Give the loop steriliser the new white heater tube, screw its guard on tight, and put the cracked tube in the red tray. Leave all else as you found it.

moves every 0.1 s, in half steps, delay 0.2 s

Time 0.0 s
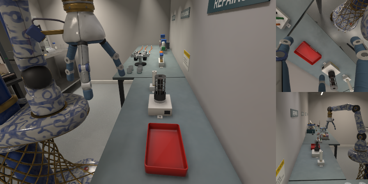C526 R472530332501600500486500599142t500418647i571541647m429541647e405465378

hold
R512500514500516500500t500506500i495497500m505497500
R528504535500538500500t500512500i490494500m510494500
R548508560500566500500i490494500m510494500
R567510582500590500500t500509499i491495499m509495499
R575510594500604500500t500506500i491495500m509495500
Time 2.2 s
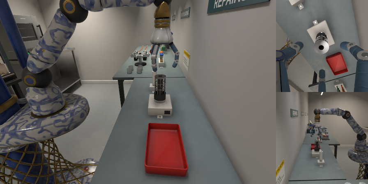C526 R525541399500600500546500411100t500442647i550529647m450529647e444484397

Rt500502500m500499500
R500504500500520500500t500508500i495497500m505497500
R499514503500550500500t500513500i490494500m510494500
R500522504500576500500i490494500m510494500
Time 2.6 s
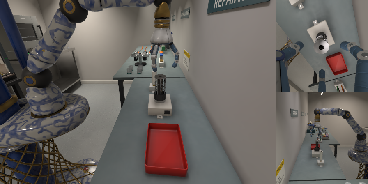C526 R525541399500600500541500409097t500444647i549528647m451528647e444484397

R500526504499592498500i490494500m510494500
R499530503499598498500t500504500i491495500m509495500
R499530503500600500500t500504500i496498500m504498500
R499532503500600500500t500505500i496498500m504498500
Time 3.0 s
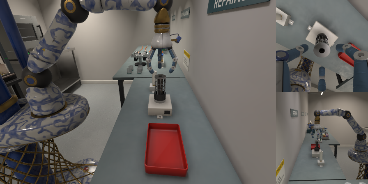C526 R525547400500600500478500403072t500455647i537522647m463522647e443484400

R500534500499600498500t500505500
R500534500499600498500i494496499m506496499
R500534500500600500500t500511497i484491495m516491495
R500530500500588500500t500501500i500499500m500499500
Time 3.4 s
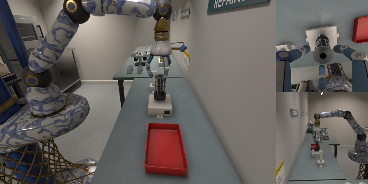C526 R525554400500600500417500444062t500461647i533519647m467519647e444485404

R500520500499568498500i504502501m496502501e501502506
R499514503499540498500i505504502m492504502
R500506500500516500500m496502501
Ri501501500m499501500
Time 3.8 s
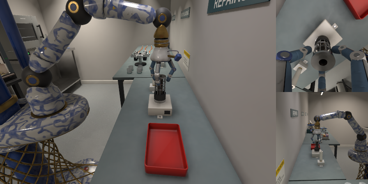C526 R525560400500600500400500492059t500462646i533518647m468518646e444485406

hold
Ri499499500m501500500
Rt500506500i494497500m505497500
R499498498t500511500i490494500m510494500
Rt500505499i494497499m506497499
R501500497t500512496i484491494m516491494
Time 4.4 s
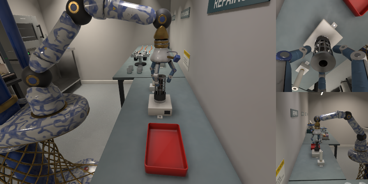C526 R525560400500600500400500493056t500465647i531518647m469518647e444485406

R500500500500494500500t500519491i474485486m524486487
R500498500500484500500t500524489i469481481m530483482
R500498500500472500500i470482482m529484483
R500498500500458500500i471481483
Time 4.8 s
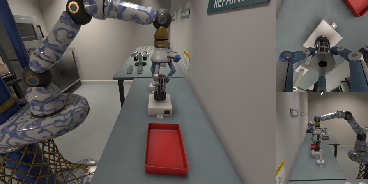C526 R525560399500600500400500490044t500471645i526516646m474514645e444485406

R501496502500440500500i474479484m531487484
R501496502500424500500
R501496502500408500500i475478484m532488483
R500496500500394500500
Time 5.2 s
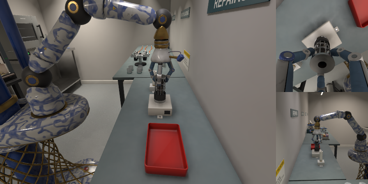C526 R525560399500600500410500456043t500471645i524518645m472512645e444485404

R500496500500388500500
R500498500500386500500
R502498499501386502500
R502498499501388502500
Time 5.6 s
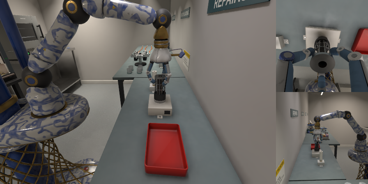C526 R524560399500600500468500405043t500471645i526516646m474514645e444484400

R503498501500388500500
R503498501502388499500
R503498501501388502500
R503498501501386502500
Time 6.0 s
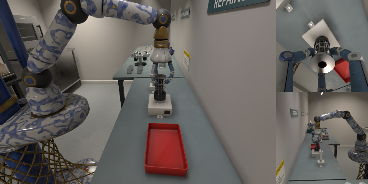C526 R524560399500600500549499413043t500471645i525516646m474514645e444484396

R503498501500386500500
R503498501500388500500
R503498501501388502500i473480484m531487484
R503498501501388502500
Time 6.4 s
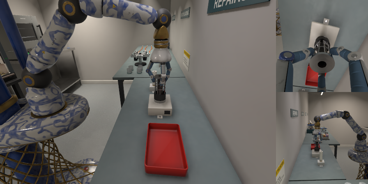C526 R524560399500600500598500479043t500471645i526515646m474514645e444484392

R501498502500388500500e504504473
R501498502500388500500
R501498502501386502500
R501498502501386502500
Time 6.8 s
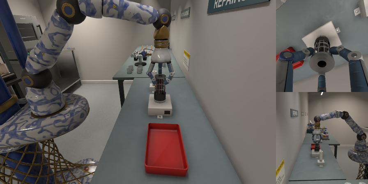C526 R525560399500600500581500558043t500470645i527514646m475514645e445485387

R499498503500388500500
R498498501500388500500i471482483m528487485
R498498501500388500500
R500498500500388500500
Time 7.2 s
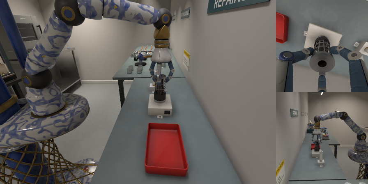C526 R525559399500600500511500599043t500470645i527514646m476514645e446487383

R500498500501388502500
R500500500501388502500
R500498500500388500500
R500498500500388500500m527485485
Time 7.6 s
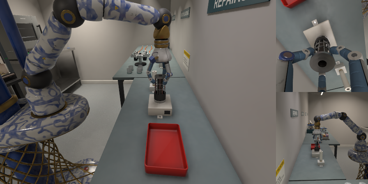C526 R525559400500600500433499574043t500471645i528514646m476515645e447489379

R500500500500388500500
R501500497500388500500e505516472
R501500497500418500500
R502500499500462500500
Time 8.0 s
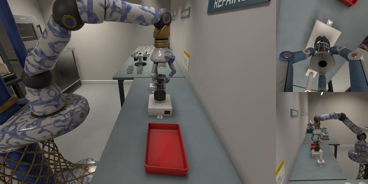C526 R524559400500600500400500500043t500471645i527514646m476515645e448491374

R502500499
hold
Rt500521491m527485485
R502500499500504500500t500510496i486491494m514493494
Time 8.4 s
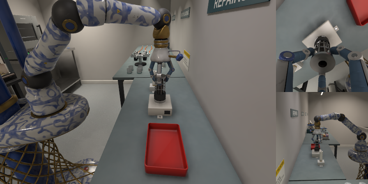C526 R524559400500600500404500472043t500471645i527515646m475514645e448492373

R502500499500506500500t500499500i500500501m500500501
R502500499500506500500i501500500m499500500
R502500499500506500500t500498500i501501500m499500500
R502500499500508500500t500498500i501501500m499500500
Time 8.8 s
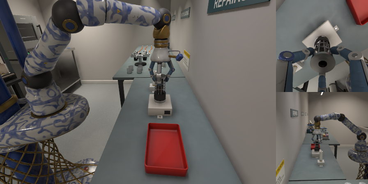C526 R525559400500600500403500474047t500469645i529516647m473516646e448492373

R502500499500512500500t500498500i502501500
R500500500500524500500m499500500
R500500500500542500500m500499499
R500500500500568500500m500499499
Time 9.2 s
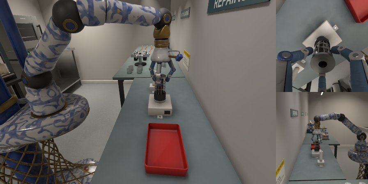C526 R525559399500600500401500485051t500467645i530517646m472517646e448492374

R500500500499596498500t500501500
R500498500499614498500
R500498500499618498500
R500500500500618500500e497492515
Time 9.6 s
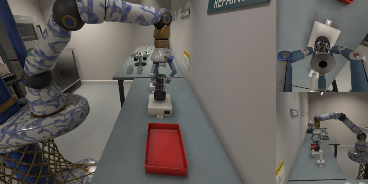C526 R525559400500600500413500549051t500468645i531517646m472516645e447489377

R498500501500618500500t500498501m498501501
R499500498500618500500t500497501i500501500
R500498500499618498500i501501500
R500498500499618498500m498501501
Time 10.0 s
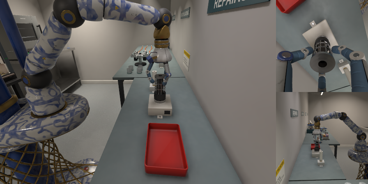C526 R525559399500600500483500598053t500466646i531517646m471517646e446487381

R500500500500618500500t500498500
R500500500500618500500
R500500500500618500500
R498498501500618500500
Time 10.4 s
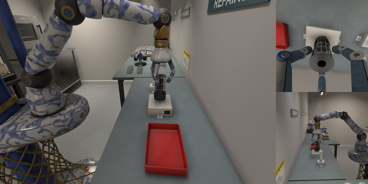C526 R525559399500600500565500576056t500464646i531518646m469518647e445486386

R500498500499616498500
R500500500499616498500
R500500500500618500500
R499500498500618500500
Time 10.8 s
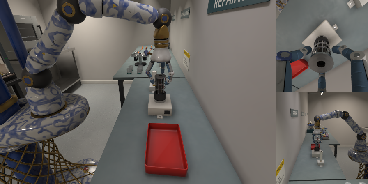C526 R525559400500600500600500498056t500464646i532518646m469518647e444484391

R499500498500618500500e499500514
R498498501500618500500
R500498500500618500500
R500500500499618498500
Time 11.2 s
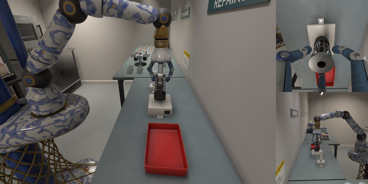C526 R525559399500600500562500421056t500464646i532518646m469518647e444484395

R500500500497618499500
R500500500500618500500
R500500500500618500500
R500500500499618498500
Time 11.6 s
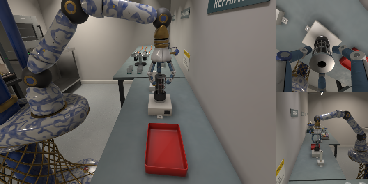C526 R525559399500600500478500402056t500464646i532518646m469518647e444484399

R500498500497618499500
R498498501500618500500
R500500500500618500500e500502513
R500500500500588500500
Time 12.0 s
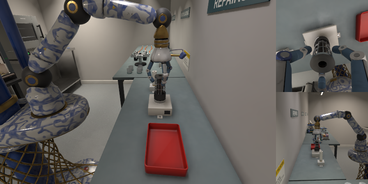C526 R525559399500600500410500455056t500464646i532518646m469518647e444485404

R500500500500540500500
hold
hold
R500500500500496500500t500502501i497499500m503498500
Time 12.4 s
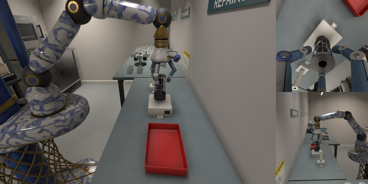C526 R525559399500600500400500494056t500464646i532518646m469518647e444485405

R500500500500494500500t500508501i496498500m505497500
R500498500500494500500t500509500i496498500
R500498500500494500500t500506500i496498500m505498500
R500500500500494500500t500505498i494496498m507496498
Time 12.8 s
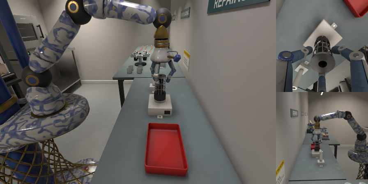C526 R525559399500600500400500491049t500469647i529517647m472516647e444485405

R500500500500492500500t500515494i481488492m520489491
R500500500500478500500t500524489i470482484m531483483
R500498500500460500500t500527488i467480481m534482480
R500498500500426500500t500525488
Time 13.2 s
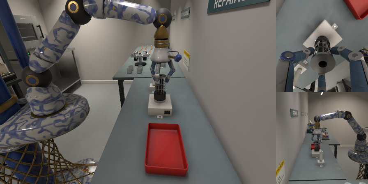C526 R525559399500600500402500481045t500471646i527516646m473514646e445485405

R499498498500396500500
R499496498500384500500
R499498498500382500500m534484480
R501498497500380500500
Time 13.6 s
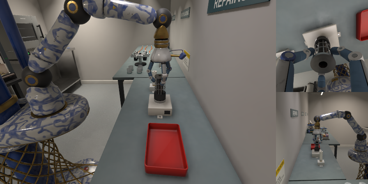C526 R525559400500600500436500423044t500472646i527516646m473514646e444485402

R501498497501380502500
R502498499501380502500
R504498498501380502500
R504498498502380499500
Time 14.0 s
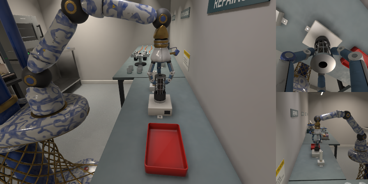C526 R524559400500600499520499402044t500472646i526517646m473513646e444484398

R504498498502380499500i469480482m536486480
R503498501501382502500
R504498500501382502500
R504498500501380502500
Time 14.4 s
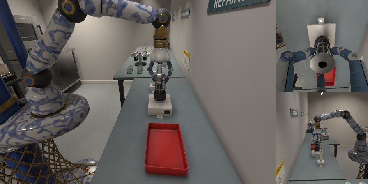C526 R524559399500600500589500454044t500471646i526516646m473513646e444484393

R503498501500380500500e504506473
R504498503500380500500m535488480
R504498503501380502500
R502498504501380502500
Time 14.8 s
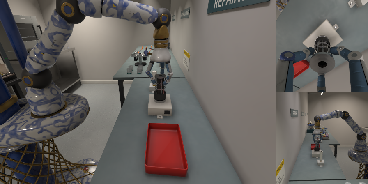C526 R524559399501600500591500540044t500471646i527515646m474513646e444485388

R502498504500380500500
R502498504500380500500
R499498503501380502500
R499498503501380502500
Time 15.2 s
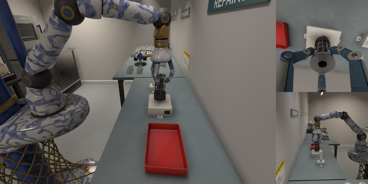C526 R525559399500600500526500597044t500471646i528515646m475514646e445486384

R499498503500380500500
R499498503500380500500
R498500501500380500500i467483482m533487482e506512474
R498500501500380500500
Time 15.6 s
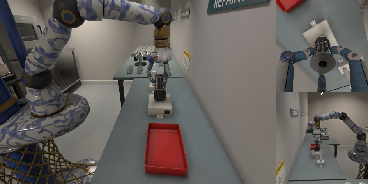C526 R525559399500600500440500580044t500471646i528515646m475514646e446488379

R498498501500380500500
R500500500500382500500
R499500498500390500500
R499498498500430500500
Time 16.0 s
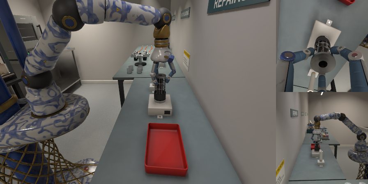C526 R525559400500600500400500504044t500472645i528515646m475515646e448491374

R499500498500474500500
Rt500524489i466482481m534486481
hold
Rt500519493i474486488m526488488
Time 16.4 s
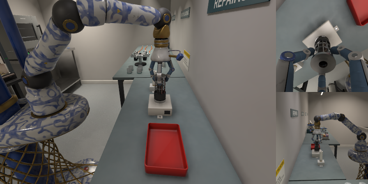C526 R525559400500600500404500472044t500472645i528516646m475514646e448492373

R501500497500504500500t500506498i490495497m510496497
R501500497500506500500t500499500i500500501m500501500
R501500497500508500500t500499500i501501500m499501500
R501500497500508500500t500498500i501501500m499501500
R499500498500510500500t500498500i502501500m499501500
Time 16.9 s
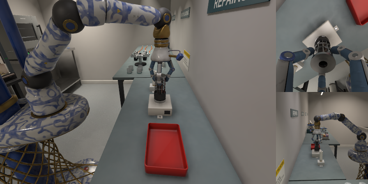C526 R525559400500600500403500475048t500469646i529516647m472516646e448492373

R500500500500514500500t500497500i503502500m499501500
R500500500500530500500i502501500
R500500500500550500500i501500500e498498501
R500500500499580498500t500499500m498501500
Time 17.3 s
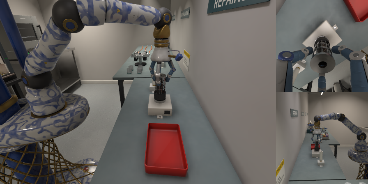C526 R525559399500600500401500488053t500467646i532518647m471517647e448492374

R500500500499604498500t500498500
R499498503499616498500i500501500
R498498501500618500500
R500498500500618500500
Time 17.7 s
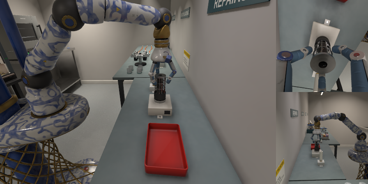C526 R525559399500600500417500556056t500465646i532518647m469518647e447489377

R500500500499618498500
R500500500499618498500
R500498500500618500500
R500500500500618500500
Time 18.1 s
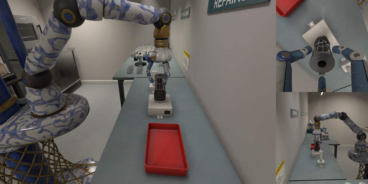C526 R525559400500600500491500600056t500464646i532518647m469518647e446487382

R500500500499618498500
R499498498499618498500t500499501
R499498498500618500500
R500500500500618500500e499498514
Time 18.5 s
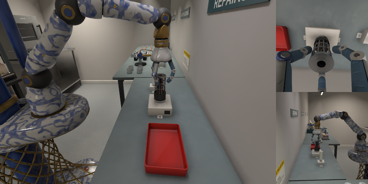C526 R525559399500600500571500570056t500464646i532518647m469518647e445485387

R501500502499618498500
R500500500499618498500
R500498500500618500500
R500498500500618500500
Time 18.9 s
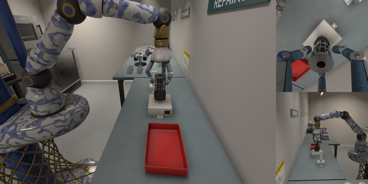C526 R525559399500600500599500489057t500463647i532518647m469518647e445485391

R500500500499618498500
R498500501499618498500
R498500501499618498500
R500500500500618500500
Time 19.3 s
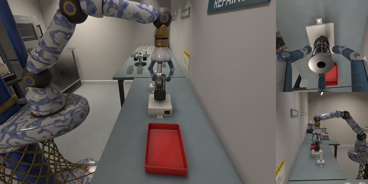C526 R525559400500600500554500416057t500463647i532518647m469518647e444484395

R500500500500618500500
R499500498499618498500
R500498500499616498500
R500498500499616498500e500502513
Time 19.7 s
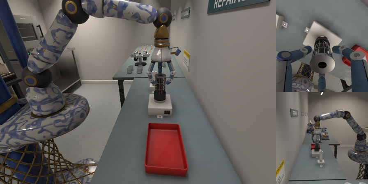C526 R525559399500600500469500405057t500463647i532518647m469518647e444484400

R500500500500618500500
R500500500500618500500
R500500500500610500500
R500500500499570498500
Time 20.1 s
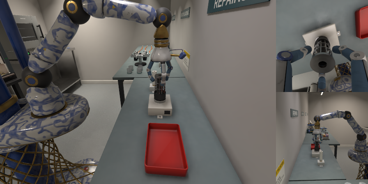C526 R525559399500600500407500463057t500463647i532518647m469518647e444485403

hold
hold
hold
R500498500501498502500t500506500i496497500m505498500
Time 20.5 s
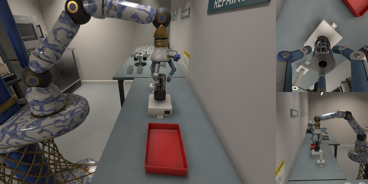C526 R525559399501600500400501493057t500463647i532518647m469518647e444485405

R500498500501496502500
R500500500500494500500t500506500i496497500m504497500
R500500500500494500500t500506500i495498500m504497500
R500500500500494500500t500506498i493496498m506496498
R500500500500490500500t500516494i481489492m519490492
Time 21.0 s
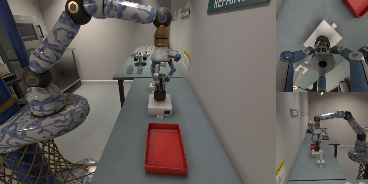C526 R525559399500600500401500490048t500469647i529516647m472516647e444485405

R500500500500478500500t500524488i470482483m530483483
R500500500500460500500t500525489i470481483m531483483
R500498500500426500500t500524489i470481483m531483483
R500498500500396500500t500525488i469481481m532482481
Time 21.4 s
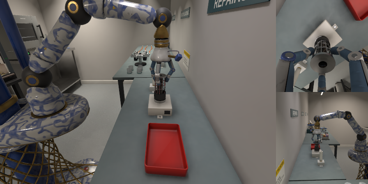C526 R525559399500600500403500477044t500472646i527516646m474515646e444485404

R500498500500384500500i468480481
R499498498500382500500
R499498498501380502500
R502498499501380502500
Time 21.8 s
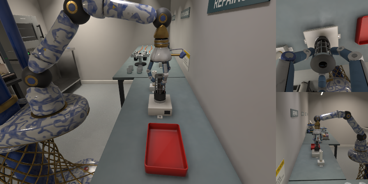C526 R525559400500600500445500416043t500472646i526516646m474515646e444484400

R502498499503380501500
R502498499502380499500
R502498499500380500500
R502498499501380502500i470480482m534484481
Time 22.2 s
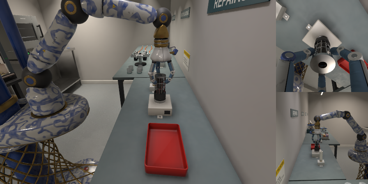C526 R524559400500600500531500405043t500472646i526516646m474514646e444484396

R503498501501382502500e505504472
R503498501501382502500
R503498501501380502500
R503498501501380502500
